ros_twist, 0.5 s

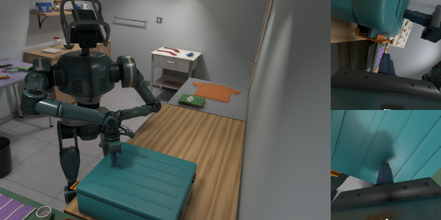R 481 28 940, 15 1 -99, 99 0 15, 0. L 305 12 928, 73 -62 -29, 23 -18 96, 0. Base. Camera 1319 -182 1646, -79 42 -45, 42 90 9

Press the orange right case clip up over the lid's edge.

right_twist: {linear: {x: 0.000, y: 0.000, z: 0.000}, angular: {x: 0.00, y: 0.00, z: 0.00}}
right_gripper: {position: 0.000}
left_twist: {linear: {x: 0.074, y: -0.117, z: -0.012}, angular: {x: 0.21, y: 0.34, z: 0.43}}
left_gripper: {position: 0.004}
cmd_vel: {linear: {x: 0.000, y: 0.000}, angular: {z: 0.000}}
